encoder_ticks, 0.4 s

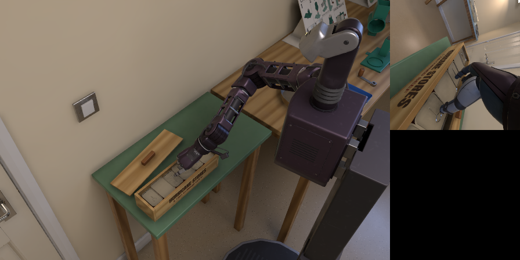R joints 65 24 -110 105 13 -42 30, 432 59 961, 44 -7 -90, 18 98 1, 47, tips 13 -1 105, 13 79 106, 5 37 54, -8 36 48, -19 35 43. Torso joints 858. Base. Camera -37 709 2039, 37 -57 -74, -84 -55 0
2782,2321,793,3241,2192,1571,2385,47,13,-1,105,13,79,106,5,37,54,-8,36,48,-19,35,43,858,0,0,2048

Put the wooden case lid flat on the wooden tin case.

2873,2310,771,3212,2284,1627,2354,60,13,-10,104,13,89,105,5,37,62,-8,34,54,-17,33,49,859,0,0,2048
